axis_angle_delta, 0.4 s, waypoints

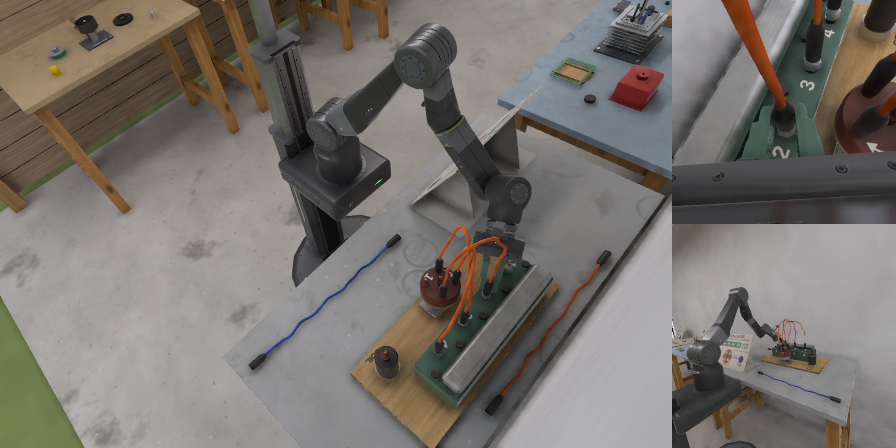R 673 -81 1008, 35 -67 -66, -89 -45 0, 19. Base. Camera 873 -586 1976, -50 32 -80, 68 72 -14

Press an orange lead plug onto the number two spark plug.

position: 0.0 -0.2 -1.0; rotation: 0.94 0.32 0.12 0.6; gripper: 0.0
base: 0.0 0.0 0.0
